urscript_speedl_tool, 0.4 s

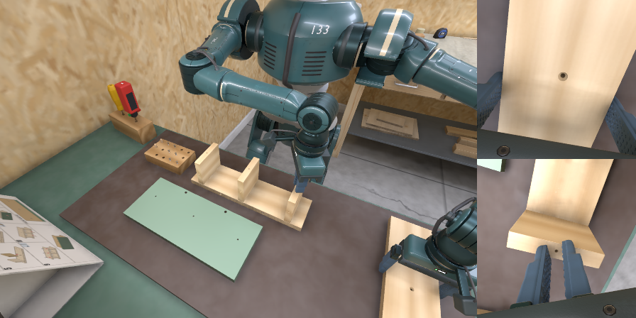R 143 447 367, 0 100 0, 1 0 100, 14. L 369 548 180, 0 100 1, -88 0 48, 100. Base. Camera 1429, -1 70 72, 100 2 0

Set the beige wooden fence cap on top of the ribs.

speedl(in_tool([0.000, 0.001, -0.083, 0.00, 0.00, 0.00]), a=5) # right
rq_move(222) # right
speedl(in_tool([0.001, 0.000, -0.059, 0.00, 0.00, 0.00]), a=5) # left
rq_move(56) # left
set_base([0.000, 0.000, 0.000])
